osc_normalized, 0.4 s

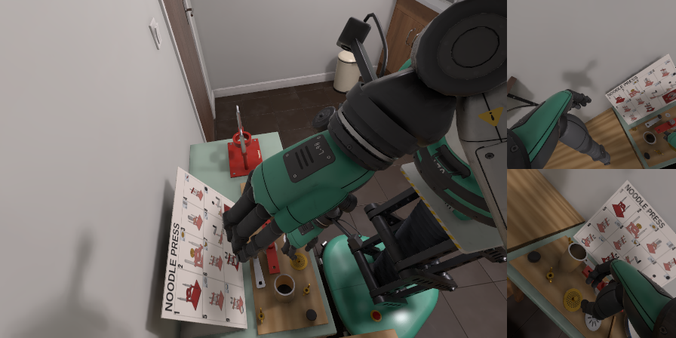R 428 17 102, 0 0 -100, 98 18 0, 31, tips 15 23 124, 24 69 125, 7 69 125, -10 40 67, -21 39 60. L 512 155 562, 0 0 -100, -100 0 0, 96, tips 15 12 123, 21 -106 124, 4 -106 125, -13 -107 122, -28 -104 102. Base. Camera 553 306 837, -4 -66 -75, -98 17 -9

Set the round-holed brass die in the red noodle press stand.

[-0.002, 0.005, -0.201, 0.000, 0.000, 0.000, 0.53, 0.000, 0.029, 0.000, 0.000, -0.002, 0.000, 0.003, -0.013, 0.000, -0.001, -0.001, -0.007, -0.002, -0.006, -0.002, 0.000, 0.000, 0.000, 0.000, 0.000, 0.000, -1.00, 0.000, 0.000, 0.000, 0.000, 0.000, 0.000, 0.000, 0.000, 0.000, 0.000, 0.000, 0.000, 0.000, 0.000, 0.000, 0.000, 0.000, 0.000]
